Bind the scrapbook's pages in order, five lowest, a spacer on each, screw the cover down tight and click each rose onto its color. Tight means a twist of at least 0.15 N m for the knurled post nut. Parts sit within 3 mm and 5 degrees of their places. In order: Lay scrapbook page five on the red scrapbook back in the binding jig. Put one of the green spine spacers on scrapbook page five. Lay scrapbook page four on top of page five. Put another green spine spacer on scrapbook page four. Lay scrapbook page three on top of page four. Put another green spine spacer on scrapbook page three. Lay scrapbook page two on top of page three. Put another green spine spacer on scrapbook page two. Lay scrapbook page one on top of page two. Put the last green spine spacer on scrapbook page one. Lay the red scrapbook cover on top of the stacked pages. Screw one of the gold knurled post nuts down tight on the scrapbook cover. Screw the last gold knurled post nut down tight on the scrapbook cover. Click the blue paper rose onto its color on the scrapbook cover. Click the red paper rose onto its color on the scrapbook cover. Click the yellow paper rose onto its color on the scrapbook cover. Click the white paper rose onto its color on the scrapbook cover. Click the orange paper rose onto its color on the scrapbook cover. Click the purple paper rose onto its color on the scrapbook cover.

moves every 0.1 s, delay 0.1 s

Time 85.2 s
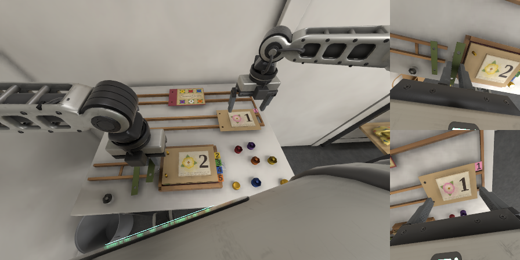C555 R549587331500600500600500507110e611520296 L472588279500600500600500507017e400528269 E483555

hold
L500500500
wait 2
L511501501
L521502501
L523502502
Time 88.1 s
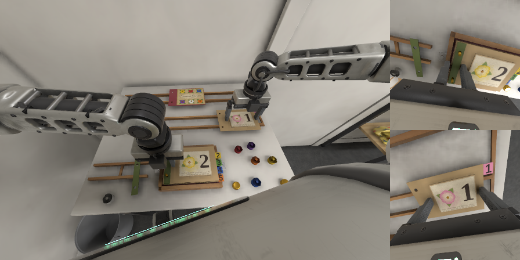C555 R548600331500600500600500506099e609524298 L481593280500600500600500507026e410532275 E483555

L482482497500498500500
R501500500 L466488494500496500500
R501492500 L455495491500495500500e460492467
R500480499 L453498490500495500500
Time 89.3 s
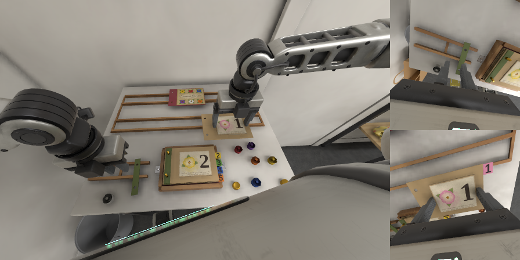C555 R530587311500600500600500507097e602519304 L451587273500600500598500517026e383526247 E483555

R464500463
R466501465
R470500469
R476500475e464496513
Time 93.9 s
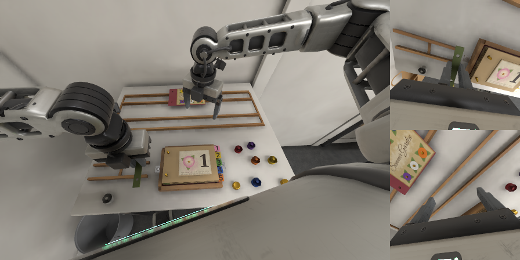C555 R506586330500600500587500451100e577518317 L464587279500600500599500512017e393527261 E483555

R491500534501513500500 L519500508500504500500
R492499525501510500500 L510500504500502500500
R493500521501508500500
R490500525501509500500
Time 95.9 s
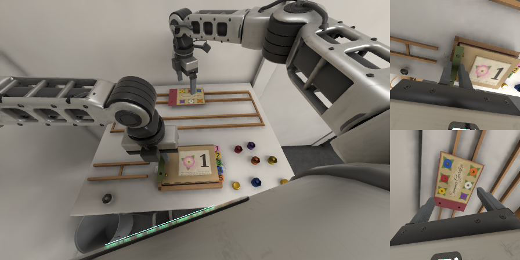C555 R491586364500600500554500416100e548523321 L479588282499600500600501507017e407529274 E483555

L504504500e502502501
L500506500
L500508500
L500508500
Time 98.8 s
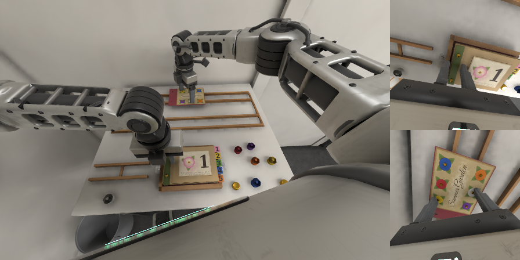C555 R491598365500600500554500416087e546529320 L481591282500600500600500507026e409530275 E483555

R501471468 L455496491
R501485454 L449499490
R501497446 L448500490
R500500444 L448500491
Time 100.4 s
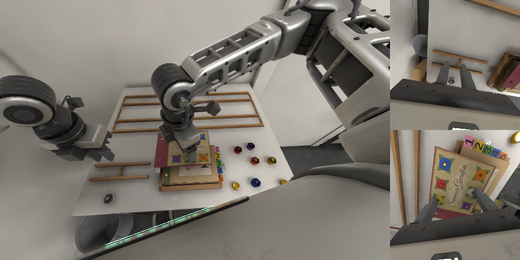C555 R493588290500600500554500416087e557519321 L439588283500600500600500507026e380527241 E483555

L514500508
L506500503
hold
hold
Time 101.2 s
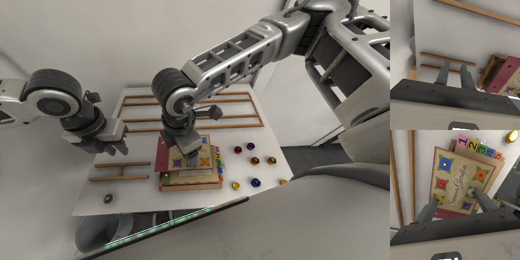C555 R495588287500600500554500416087e557519321 L446588286500600500600500507026e384527249 E483555

R511502483e501498500
R506503490500501500500
R502504497
R500506500
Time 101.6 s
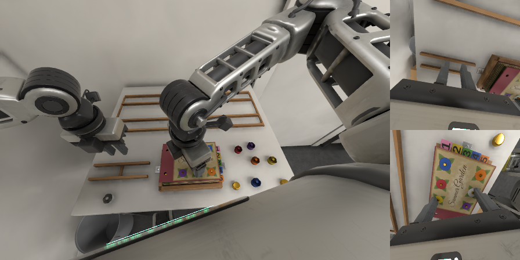C555 R498588281500600500553500415087e557518321 L446587286500600500600500507026e384526249 E483555

R500507500
R500507500
R500506500
hold
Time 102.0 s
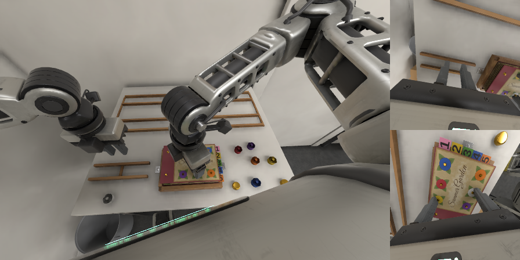C555 R498591281500600500553500415087e556520321 L446587286500600500600500507026e384526249 E483555

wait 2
R500499500
R500497500
hold
R500498500
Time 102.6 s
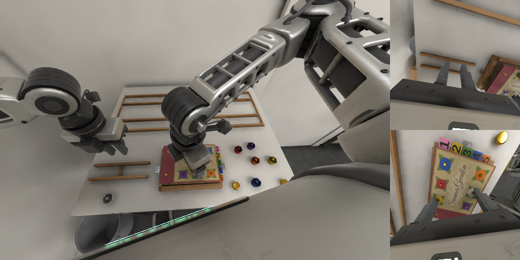C555 R498591281500600500553500415087e556520321 L446587286500600500600500507026e384526249 E483555

R500500501
R500501501
R499502500
hold
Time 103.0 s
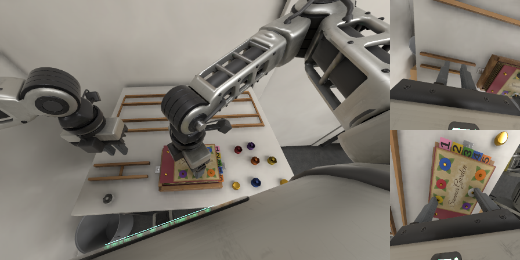C555 R498591281500600500554500416087e557520321 L446587286500600500600500507026e384526249 E483555

R500501499
R501501499
R502501500
R501500501
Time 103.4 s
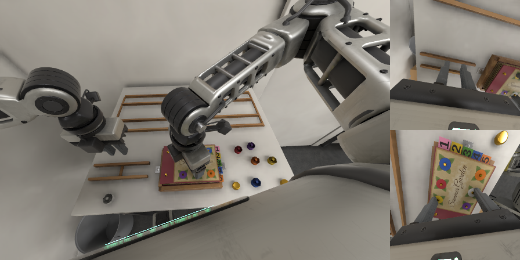C555 R498592281500600500553500415087e556520321 L446587286500600500600500507026e384526249 E483555

R500500501
R499500501
R499501500
R499501499
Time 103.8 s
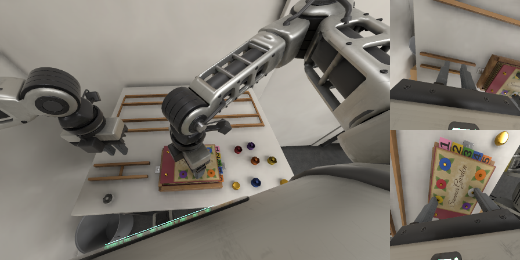C555 R498592281500600500554500416087e557520321 L446587286500600500600500507026e384526249 E483555

hold
R500500500
hold
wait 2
R500500500500500500513 L492500496500500500508
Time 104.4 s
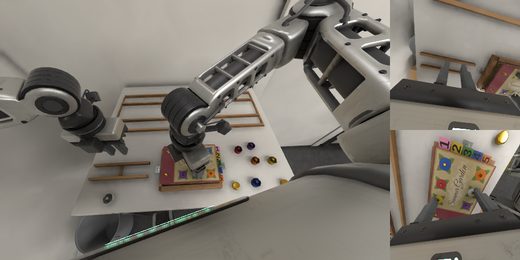C555 R498592281500600500553500415087e556521321 L446587286500600500600500507026e384526249 E483555

L483500490500501500500
R500500500 L473499484
R501498500 L467499480500502500500
R504491502 L461499477500502500500
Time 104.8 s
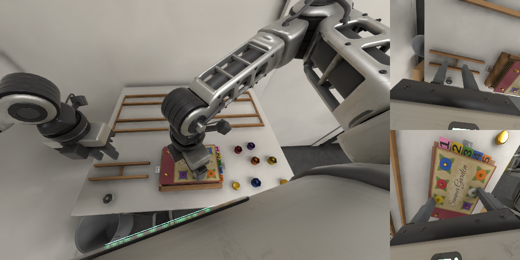C555 R498592281500600500553500415100e556521321 L437587281500600500600500506034e380526241 E483555

R507485504500499500460 L460500475500502500500
R510488505500496500460 L464500478499502500500
R513495507500492500460 L470500482
R521499512500489500500 L478499487500501501500
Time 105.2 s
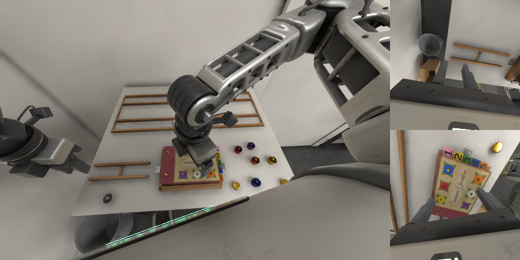C555 R502587283500600500557500418100e561518320 L422587272501600500600499503034e375526219 E483555

R530500517500486500500e541496491 L486499491
R538500521500484500460 L493500496
R542500523500482500473
R544500524500480500500 L500500500
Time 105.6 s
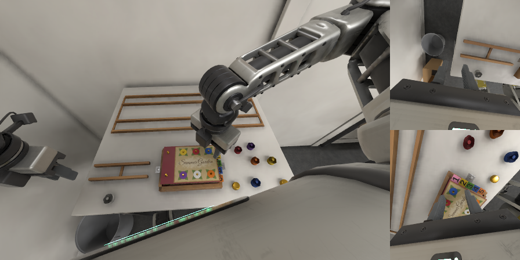C555 R515587291499600500573500432034e578517317 L416587268500600500600500502034e375526209 E483555

R545499525500480499500
R545499525500480499500
R544500524500481499500
R539500522500482500500
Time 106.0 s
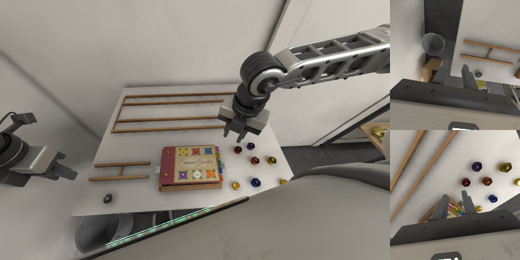C555 R534587302499600500590500455032e603519303 L416587268500600500600500502034e375526209 E483555

R533500519501485500500
R524500513501489499500
R515500508500493499500
R506499504
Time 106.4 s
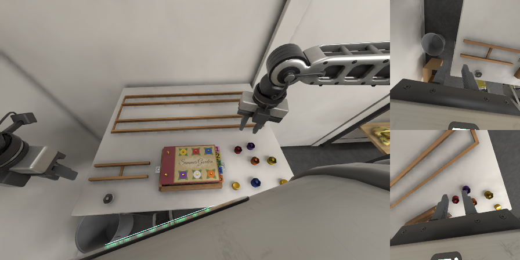C555 R546587309500600500596500474032e615522290 L416587268500600500600500502034e375526209 E483555

hold
R500500500
hold
B499500499
R500500500 B491500491
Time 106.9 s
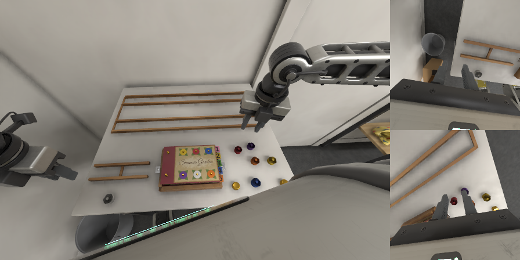C555 R547587309500600500597500475032e616522289 L416587268500600500600500502034e375526209 E483555

B476500477
L501499499 B460501462
R502499498 L501499499500501500500 B450502452
B448503449
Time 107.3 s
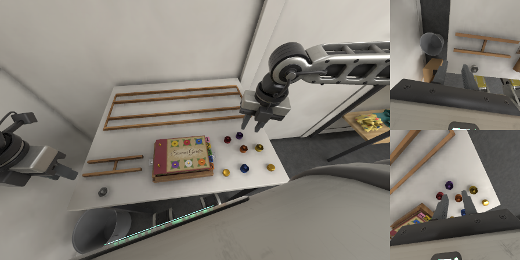C555 R547587309500600500597500475032e614522294 L416587268500600500600500502034e374526210 E483555

L500500500 B452502454
B463501465
B480501480
hold
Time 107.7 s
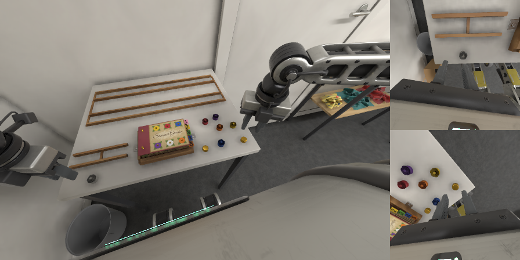C555 R547587309500600500597500475032e615522291 L416587268500600500600500501034e374526210 E483555

R498501502 L498501501
hold
hold
L500500500500499500500
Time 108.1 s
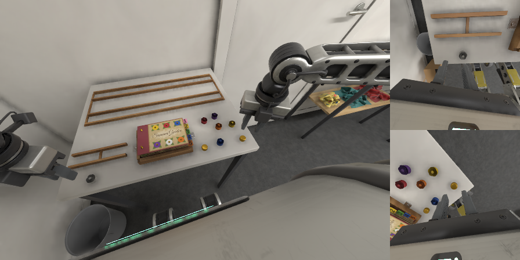C555 R547587309500600500597500475032e616522289 L416587268500600500600500501034e375526209 E483555

hold
hold
hold
R499510500
R499521501500499500500
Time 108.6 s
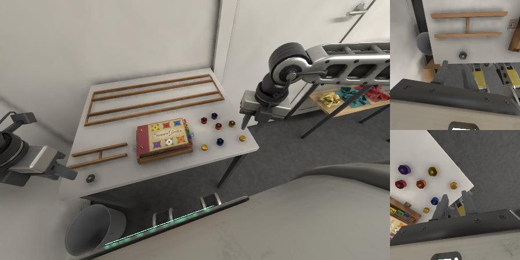C555 R547587309500600500597500475032e616522289 L416587268500600500600500502034e375526210 E483555

R499530502
R499533501
R499529500
R499521500
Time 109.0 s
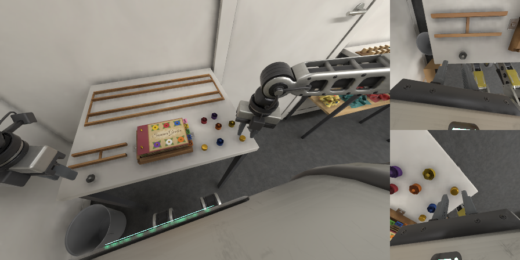C555 R547599310500600500597500476032e614525292 L416587268500600500600500502034e375526210 E483555

R499511500
R500504500500500500468
hold
hold
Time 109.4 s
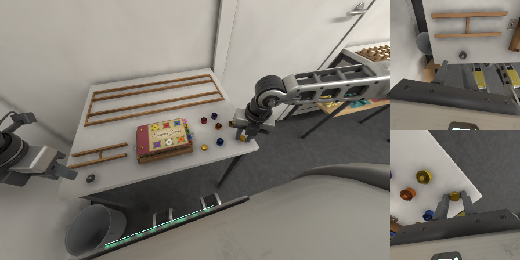C555 R547604310500600500597500476022e613527293 L416587268500600500600500502034e375526210 E483555

hold
R500498500
R500489500
R499479500501499500500
R494478500500497499500
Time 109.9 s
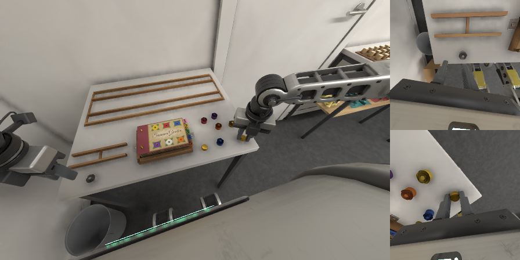C555 R547603310500600500597500476022e614526292 L416587268500600500600500502034e375526210 E483555

R486482501500494499500
R477488501500489500500e483491520
R470492500500485500500
R461494501500480500500
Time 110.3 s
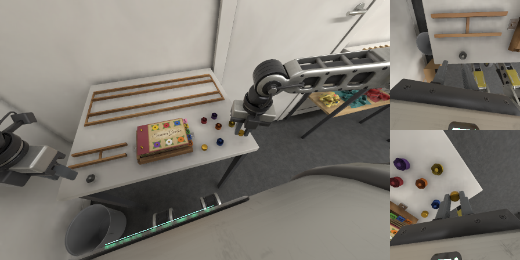C555 R541595310500600500599500485022e610523297 L416587268500600500600500502034e375526210 E483555

R453493501500477500500
R449492501500475501500
R449492500500475501500
R449492500500475500500e448491524
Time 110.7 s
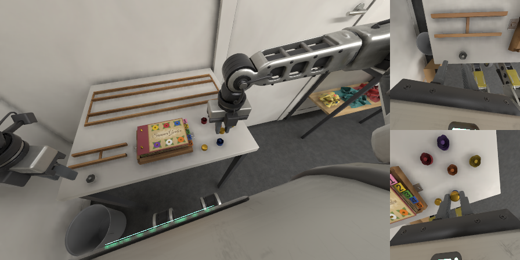C555 R522592310501600500598499518022e593521311 L416587268500600500600500502034e375526210 E483555

R448491501500475500500
R448491501500475501500
R449492501500475501500
R449492501500475500500
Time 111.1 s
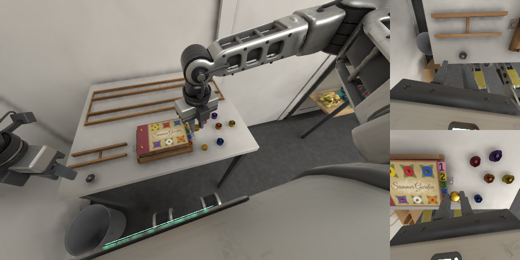C555 R500588310500600500585500553022e570518319 L416587268500600500600500502034e375526210 E483555

R449492501500475500500
R449492501500475500500
R449491501500475501500
R451492501500476501500
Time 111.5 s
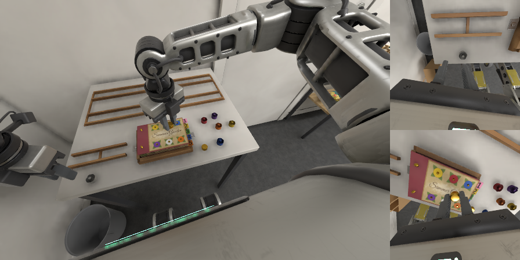C555 R478585310501600500560500580022e548518320 L416587268500600500600500502034e375526210 E483555

R455493501500478501500
R465494500501482500500
R475496500501487500500
R484497501500492501500
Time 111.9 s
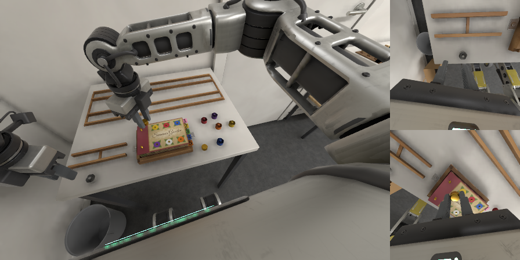C555 R459581310500600500532500595022e531519317 L416587268500600500600500502034e375526210 E483555

R490498501500495501500
R495499500
hold
R500500500500500500500
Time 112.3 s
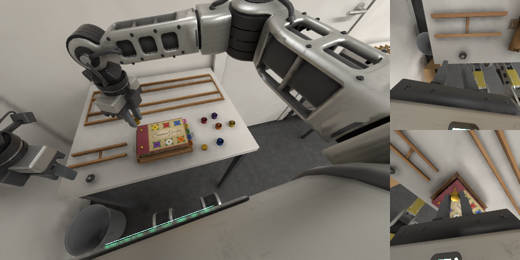C555 R454581310500600500523500597022e526519315 L416587268500600500600500502034e375526210 E483555

hold
hold
R501509500500493500500
R501517500500487499500
R501520500500489499500
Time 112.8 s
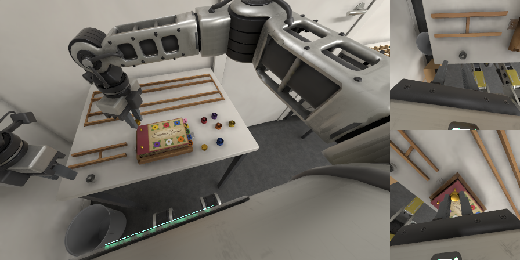C555 R455583310500600500516500599022e526520315 L416587268500600500600500502034e375526210 E483555

R500517500500493500500
R500514500
R500511500
R500506500
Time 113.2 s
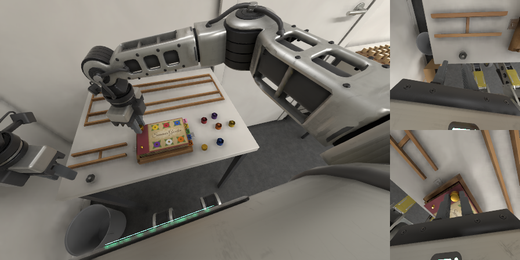C555 R455590310500600500507500600022e526524315 L416587268500600500600500502034e375526210 E483555

R500502500500504500500
R500501500500525500500
R500501500500547500500e500497500
R500501501500559500500
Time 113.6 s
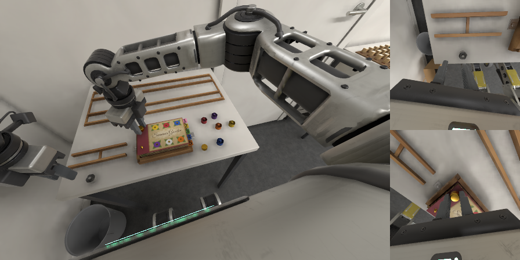C555 R455591310500600500531500595022e525524315 L416587268500600500600500502034e375526210 E483555

R500501501500562500500
R500501501500561500500
R500501501500561500500
R500501501500561500500e498494499
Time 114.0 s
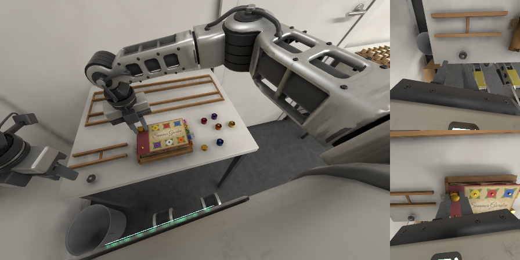C555 R454592310500600500593500536022e525524315 L416588268500600500600500502034e375526210 E483555

R500501501500561500500
R500501501500561500500
R500501501500561500500
R500501501500562500500
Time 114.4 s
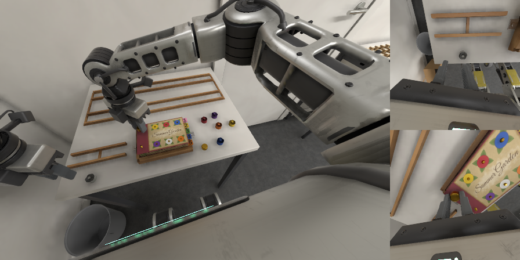C555 R454590310500600499586500449022e525521315 L416586268500600500600500502034e375526210 E483555

R500501501500562500500
R501501501500561500500
R501501500500561500500
R501501500500561499500
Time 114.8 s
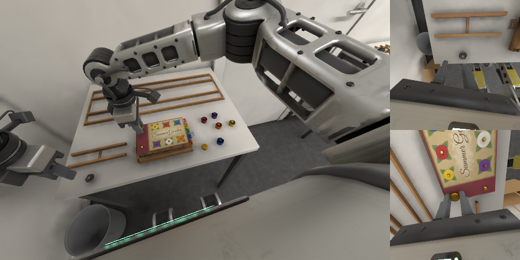C555 R454590310499600500513500401022e525520314 L416586268500600500600500502034e375526210 E483555

R501501500500561499500
R501501500500561500500
R501501500500561500500
R500501500500561500500
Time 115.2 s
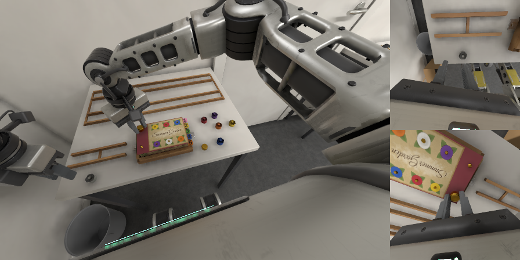C555 R454590310499600500431500428022e525518314 L416586268500600500600500502034e375526210 E483555

R500501499500561500500
R500501499500561500500
R500501499500561500500
R500501499499561500500
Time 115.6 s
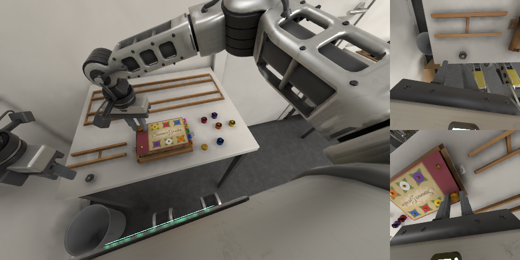C555 R454590310500600501400500509022e524516314 L416586268500600500600500502034e375526210 E483555

R500501499499561500500
R500501499500561500500
R499501500500557500500
R499501500500536500500
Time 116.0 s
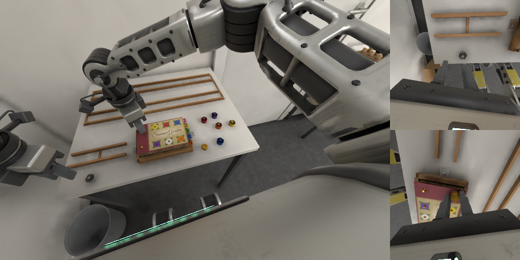C555 R454590310500600500445500583022e523514313 L416586268500600500600500502034e375526210 E483555

R499501500500514500500
hold
hold
R500500500500500500500
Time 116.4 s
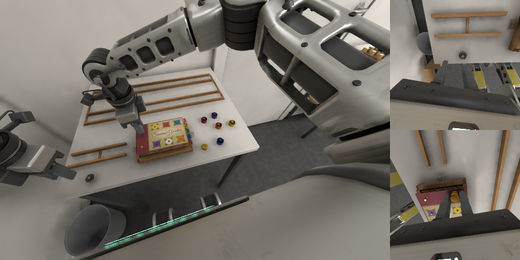C555 R454590310501600500465500594022e523513312 L416586268500600500600500502034e375526210 E483555

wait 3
R500500500500500500510
R500500500500500500508
R500500500500498500500
R499500500500479500500
